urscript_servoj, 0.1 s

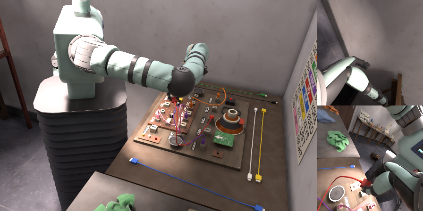R joints 75 50 -70 103 -121 142 17, 350 -186 1030, 1 -18 -98, -100 -5 0, 8, tips 12 25 105, 13 54 106, 5 37 53. L joints -35 15 -38 54 26 94 100, 53 304 710, 94 1 35, -27 -61 74, 81, tips 13 10 103, 18 -89 104, 3 -90 105. Torso joints 320. Base. Camera 96 -1063 1613, 18 81 -56, 98 -18 4
servoj([1.3101, 0.8792, -1.2297, 1.7909, -2.1080, 2.4756, 0.2940]) # right
rq_move(229) # right
set_thumb([0.012, 0.025, 0.105]) # right
set_index([0.013, 0.054, 0.106]) # right
set_middle([0.005, 0.037, 0.053]) # right
servoj([-0.6112, 0.2698, -0.6624, 0.9451, 0.4484, 1.6334, 1.7423]) # left
rq_move(0) # left
set_thumb([0.013, 0.010, 0.103]) # left
set_index([0.018, -0.089, 0.104]) # left
set_middle([0.003, -0.090, 0.105]) # left
set_torso([0.320])
set_base([0.000, 0.000, 0.0000])

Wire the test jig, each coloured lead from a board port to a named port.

servoj([1.2912, 0.9868, -1.2276, 1.9588, -2.0804, 2.4506, 0.0533]) # right
rq_move(253) # right
set_thumb([0.014, 0.041, 0.100]) # right
set_index([0.016, 0.038, 0.100]) # right
servoj([-0.6135, 0.2712, -0.6620, 0.9509, 0.4497, 1.6309, 1.7410]) # left
set_middle([0.003, -0.089, 0.105]) # left
set_base([0.000, 0.000, -0.0002])
